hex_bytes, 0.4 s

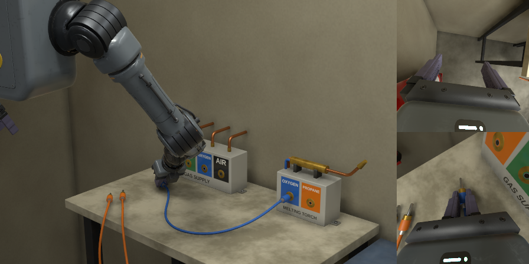R -133 814 1994, -30 72 63, 90 0 43, 17. L -681 689 2201, 42 87 27, 67 -9 -74, 94. Base. Camera 1674, -1 31 95, 100 2 0

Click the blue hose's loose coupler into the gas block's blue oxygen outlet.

8BC82C64273F7FD8C4FFF800800800800800800000800800800
